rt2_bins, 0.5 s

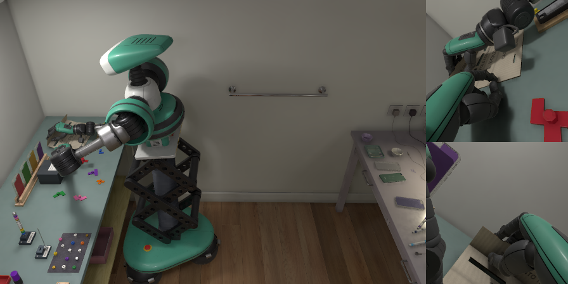R 617 -167 37, 77 11 -63, 62 10 78, 5, tips 15 37 124, 23 64 129, 2 50 123, -11 49 120, -26 55 111. L 487 -60 -8, 9 -25 -96, -36 90 -26, 0, tips 33 -78 94, 28 -111 121, 5 -40 64, -10 -37 59, -22 -37 54. Base. Camera -362 1464 1322, 4 -79 -61, -100 -5 0

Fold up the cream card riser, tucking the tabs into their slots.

0 128 129 128 127 126 128 255 128 127 129 128 128 128 128 128 128 128 128 128 129 126 127 128 128 128 128 128 128 255 128 128 128 128 128 128 128 128 128 128 128 128 128 128 128 128 128 128
